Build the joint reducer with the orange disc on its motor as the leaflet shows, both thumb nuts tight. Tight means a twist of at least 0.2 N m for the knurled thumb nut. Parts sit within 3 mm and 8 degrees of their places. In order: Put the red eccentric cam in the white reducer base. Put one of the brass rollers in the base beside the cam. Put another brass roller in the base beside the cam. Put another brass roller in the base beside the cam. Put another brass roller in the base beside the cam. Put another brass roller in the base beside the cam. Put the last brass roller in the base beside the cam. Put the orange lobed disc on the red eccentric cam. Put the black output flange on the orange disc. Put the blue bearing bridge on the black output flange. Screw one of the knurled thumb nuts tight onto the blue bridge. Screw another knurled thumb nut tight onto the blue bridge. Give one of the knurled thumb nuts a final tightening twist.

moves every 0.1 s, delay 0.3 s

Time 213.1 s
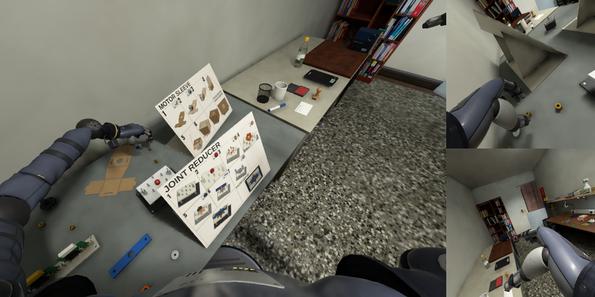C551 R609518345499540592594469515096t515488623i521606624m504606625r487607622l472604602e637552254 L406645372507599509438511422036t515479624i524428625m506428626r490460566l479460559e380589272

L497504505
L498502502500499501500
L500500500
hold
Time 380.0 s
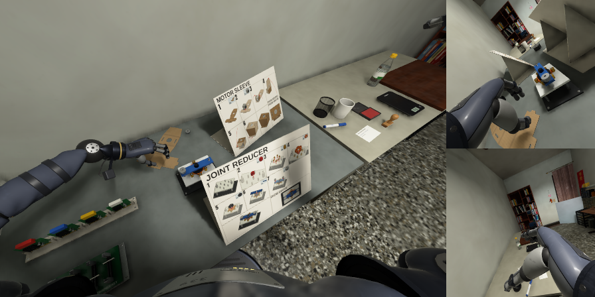C551 R609518345499540592594469515096t515488623i521606624m504606625r487607622l472604602e637549251 L434636343528595517420532450045t515483624i524423625m506423625r490460566l478461560e369582254

B500500454
R499500500 B500500468
B500500485
R498500502 L498501499
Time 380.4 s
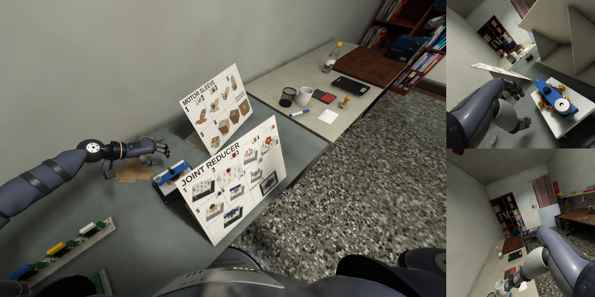C551 R609518345499540592594469515096t515488623i521606624m504606625r487607622l472604602e637548250 L434636343527595517420532450045t515483624i524423625m506423625r490460566l478461560e369582254

hold
L499500500
hold
hold
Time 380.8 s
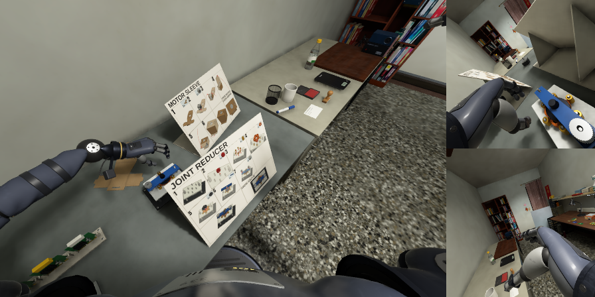C551 R609518345498540592594469515096t515488623i521606624m504606625r487607622l472604602e637550253 L434636343527595517420532450045t515483624i524423625m506423625r490460566l478461560e369582254

L495500507500498501500t500502500i500498500m500498500
L488500515499495501500
L482500522498491502500
L478500528498487502500
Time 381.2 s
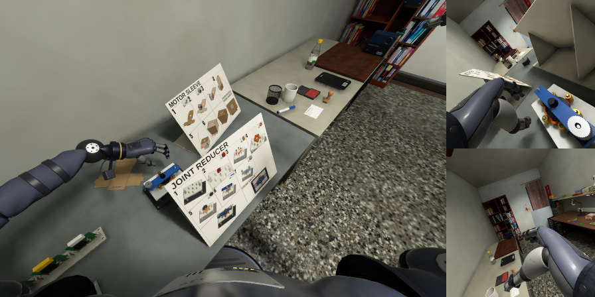C551 R609518345499540592594469515096t515488623i521606624m504606625r487607622l472604602e637551254 L434636343527595517420532450045t515483624i524423625m506423625r490460566l478461560e369582254

L477500529499485501500
L477500529501483500500
L478501527501482500500
L479502526501483500500
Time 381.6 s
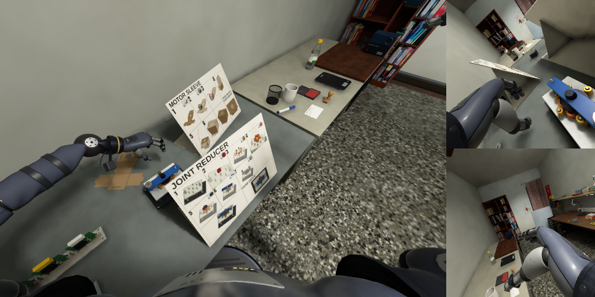C551 R609518345499540592594469515096t515488623i521606624m504606625r487607622l472604602e637551253 L426636352523596518426529439048t515485624i524421625m506421625r490460566l478461560e370582258

L480504525499483501500
L482505525497483503500
L483507524494485504500
L483510523492486504500e510497522
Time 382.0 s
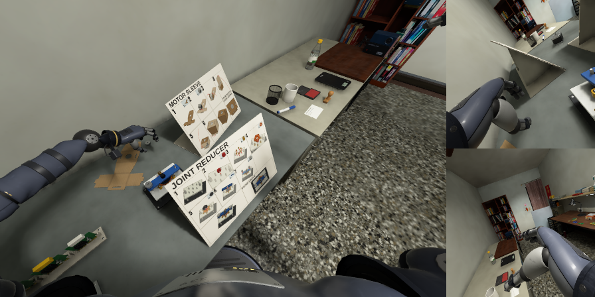C551 R609518345499540592594469515096t515488623i521606624m504606625r487607622l472604602e637551253 L416636365518596524444530422048t515485624i524421625m506421625r490460566l478461560e372583261

L485513522490487505500
L486515521489488505500
L486516520490489504500
L487515518491491503500
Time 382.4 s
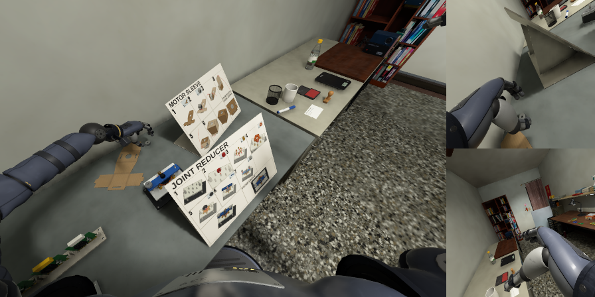C551 R609518345499540592594469515096t515488623i521606624m504606625r487607622l472604602e637551254 L407641376507598516465518408048t515485624i524421625m506421625r490460566l478461560e377582273

L490512514494494502500
L493509509497496501500
L496505505
L499502502500499501500
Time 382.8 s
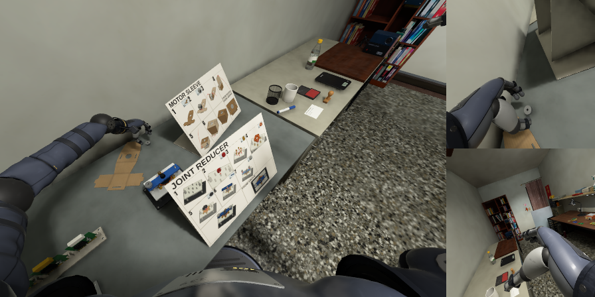C551 R609518345499540592594469515096t515488623i521606624m504606625r487607622l472604602e637551253 L401647383501600503478503402048t515485624i524421625m506421625r490460566l478461560e384583281

hold
L500500500
hold
hold
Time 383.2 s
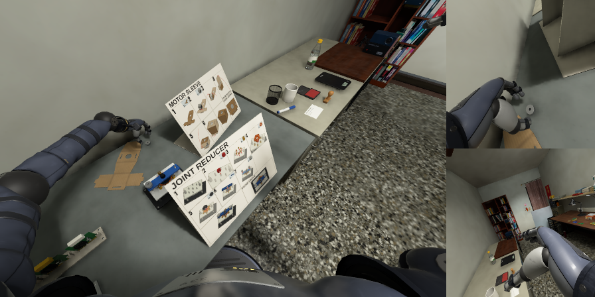C551 R609518345499540592594469515096t515488623i521606624m504606625r487607622l472604602e637551253 L399650386500600500482500402048t515485624i524421625m506421625r490460566l478461560e387584285

L500508500t500496500i500504500m500504500
L500516500t500495500i500505500m500505500
L500519500i500505500m500505500
L500518500t500496500i500505500m500505500
L500515500t500497500i500505500m500505500
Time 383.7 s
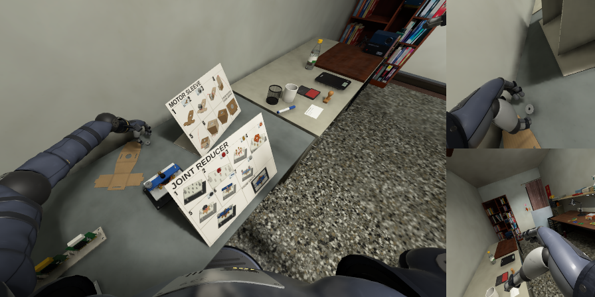C551 R609518345499540592594469515096t515488623i521606624m504606625r487607622l472604602e637551254 L399652386500600500482500402045t515483624i524423625m506423625r490460566l478461560e388584286

L500511500t500497500i500505500m500505500
L499505500t500497500i500505500m500505500
Lt500496500i500505500m500505500
Lt500496500i500505500m500505500
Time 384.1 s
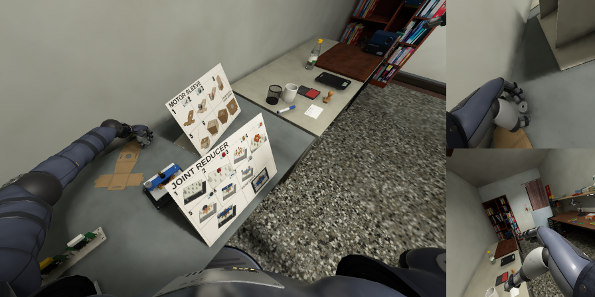C551 R609518345499540592594469515096t515488623i521606624m504606625r487607622l472604602e637551253 L399660386500600500482500402033t515478624i524430625m506430625r490460566l478461560e392588287

Lt500496500i500505500m500505500
L500500500t500496500i500505500m500505500
Lt500496500i500505500m500505500
Lt500499500i500501500m500501500
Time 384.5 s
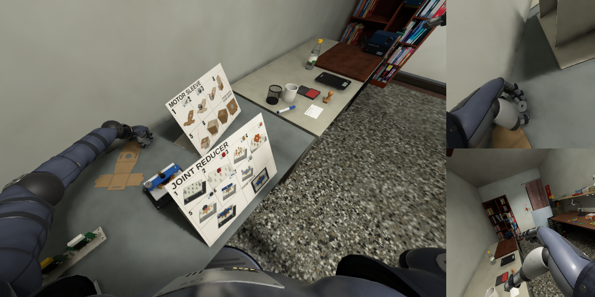C551 R609518345499540592594469515096t515488623i521606624m504606625r487607622l472604602e637551253 L399660386500600500482500402024t515475624i524435625m506435625r490460566l478461560e392588287

Lt500494499i499503499m500502499r500500499l501500499
Lt501487497i499505498m500505497r500500497l501500497
Lt501484495i498507497m500507496
Lr500500497
Lt501484495i499509497m499508497r500500497l501500497
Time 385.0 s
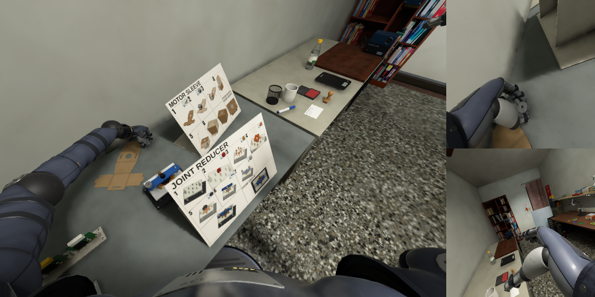C551 R609518345499540592594469515096t515488623i521606624m504606625r487607622l472604602e637551254 L399660386500600500482500402020t515473625i524438626m506438626r490460566l479461559e392588287

L501500500
Li499509498r500500497
Lr500500497l500500498
hold
